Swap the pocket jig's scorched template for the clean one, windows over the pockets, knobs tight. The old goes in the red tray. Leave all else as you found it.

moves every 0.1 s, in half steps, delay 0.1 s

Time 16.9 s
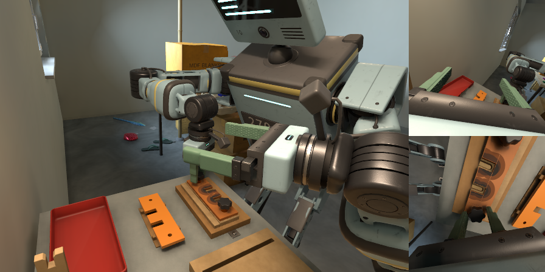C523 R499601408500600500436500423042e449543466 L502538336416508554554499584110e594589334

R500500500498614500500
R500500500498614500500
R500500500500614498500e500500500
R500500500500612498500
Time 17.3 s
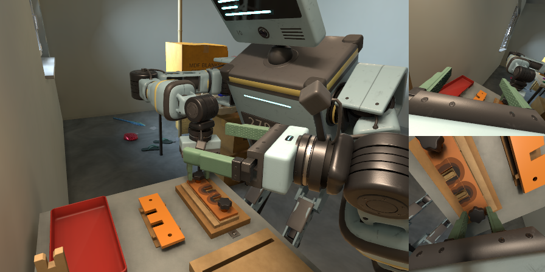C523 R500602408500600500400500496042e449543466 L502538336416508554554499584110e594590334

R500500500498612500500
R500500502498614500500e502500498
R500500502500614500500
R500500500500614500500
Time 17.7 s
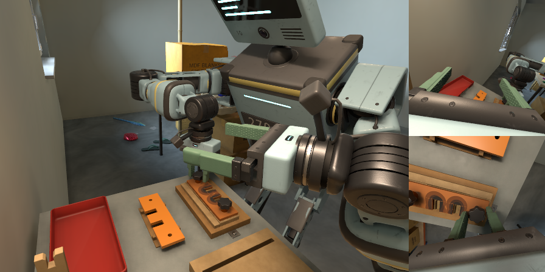C523 R499601409500600500430500572042e449543466 L502538336416508554554499584110e594590334

R500500500498612498500
R500500500498612498500e500500502
R500500500498606500478
R500500498500568500500
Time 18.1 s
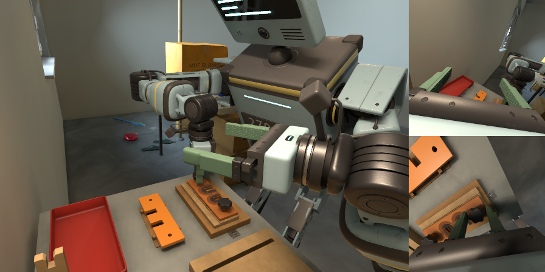C523 R499601409500600500506500600041e449544466 L502538336416508554554499584110e594589334

R500500500500524500500
R500500500500480500500
R500500500500448500500
R500500500500418500500
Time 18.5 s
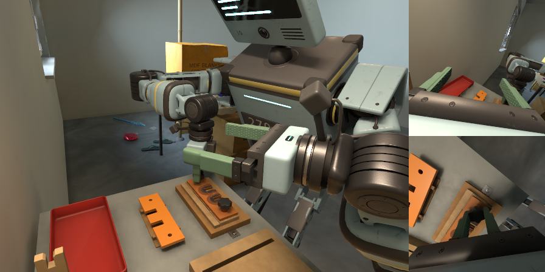C523 R499601408500600500514500599030e449544466 L502538336416508554554499584110e594590334

R500500500502398502500e500492498
R500498500502388502500
R500498500502386502500
R500498500502388502500
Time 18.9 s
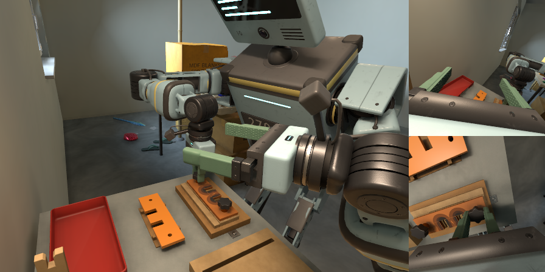C523 R499601408500600500452501588030e449543466 L502538336416508554554499584110e594590334

R500498500502386502500e502492496
R500498500502386502500
R500498500500386504500
R500498500500386502500
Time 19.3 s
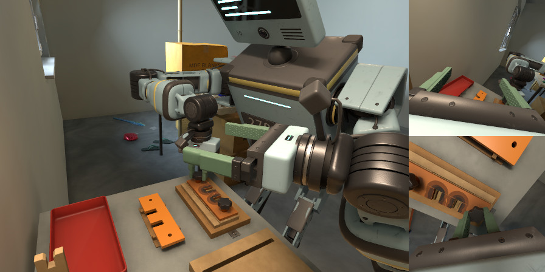C523 R499601408501600500401501514030e449543466 L502538336416508554554499584110e594590334

R500498500500388502500e500492500
R500498500500386504500
R500498500500386504500
R500498500500386502500
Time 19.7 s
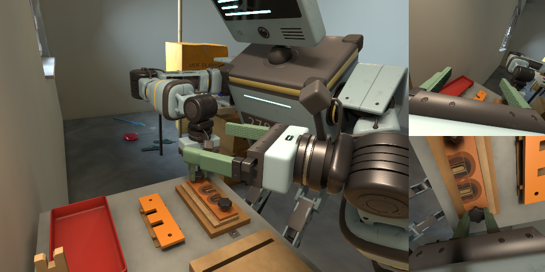C523 R499601408501600500417501444030e449542466 L502538336416508554554499584110e594589334

R500498500500388502500
R500496500500386502500e498492502
R500496500500386502500
R500496500502386502500
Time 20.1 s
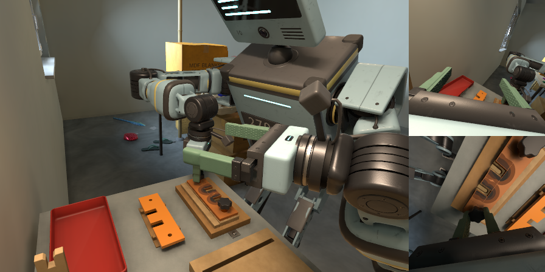C523 R499601408500600500486500401030e449542466 L502538336416508554554499584110e594589334

R500496500502388502500
R500496500502388502500e502492496
R500496500502386502500
R500496500502388502500
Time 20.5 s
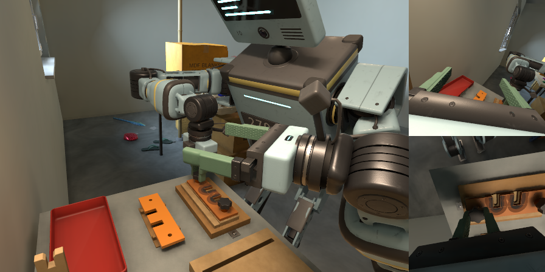C523 R499601408501600500564499423030e449542466 L502538336416508554554499584110e594590334

R500496500502386504500
R500496500500386504500e502490496
R500496500500396504500
R500496500500434504500
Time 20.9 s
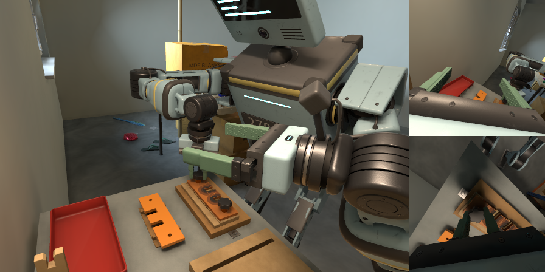C523 R499601408501600500600499496030e449542466 L502538336416508554554499584110e594590334

R500496500500474502500
hold
hold
R500496500500502502512
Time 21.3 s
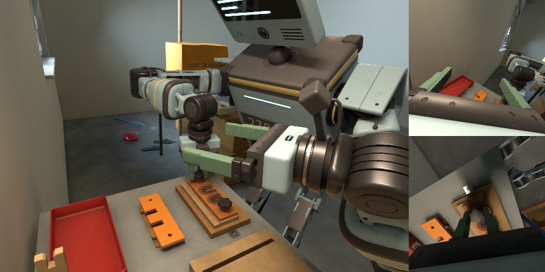C523 R499601408501600500597499526030e449542466 L502538336416508554554499584110e594590334

R500496500500508502500
R500498500500528502500
R500500502500552500500
R500502502498580500500
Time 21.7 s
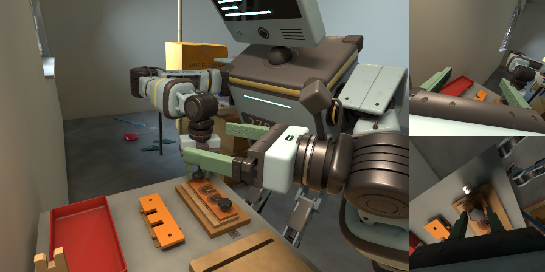C523 R499601408500600500599500517042e449541466 L502538336416508554554499584110e594590334

R500502500498600500500e502498498
R500500500500610500500
R500500500500614498500
R500502500498614498500
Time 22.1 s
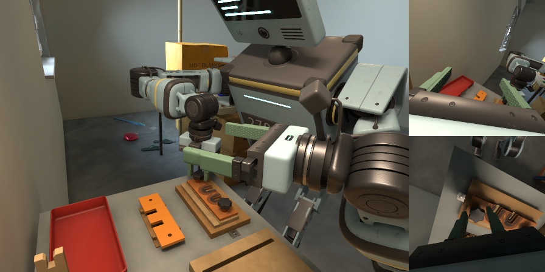C523 R499601408500600500587500451042e449541466 L502538336416508554554499584110e594589334

R500500500498614500500e500498500
R500500500500612500500
R500500500500612500500
R500500500498614500500e498500502
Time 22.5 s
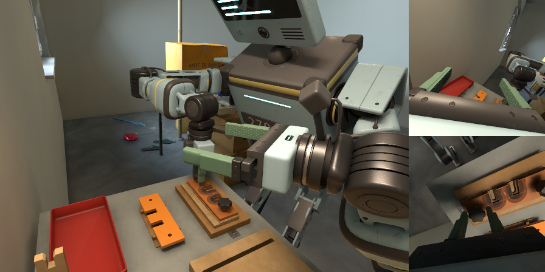C523 R500601408500600500512500401042e449542466 L502538336416508554554499584110e594589334

R500500500498614500500
R500500500498612498500
R500500500498612498500e500500502
R500502502500612500500
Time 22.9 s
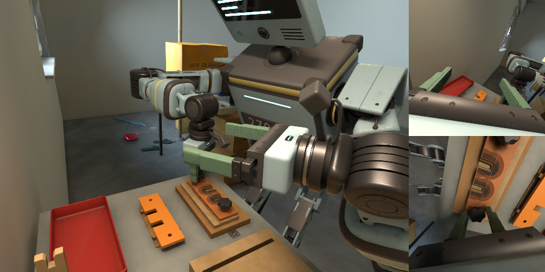C523 R499601408500600500435500424042e449542466 L502538336416508554554499584110e594589334

R500500500500614500500
R500500500498614500500e498502502
R500500500498614500500
R500502500498612498500
